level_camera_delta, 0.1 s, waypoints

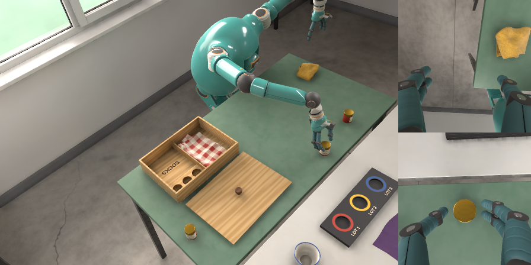R 419 1300 1092, 29 91 -29, -72 1 -69, 62, tips 0 -40 145, 12 39 147, -12 39 147. L 533 1199 1854, 0 100 -1, -72 -1 -70, 124, tips 0 71 146, 12 -70 147, -12 -70 147. Base. Camera 1368, -10 72 68, 99 13 0

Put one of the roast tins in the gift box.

R501513500500500500496t500504500i500496500m500496500 L500500500500500500501t500500500i500500500m500500500 B500500500
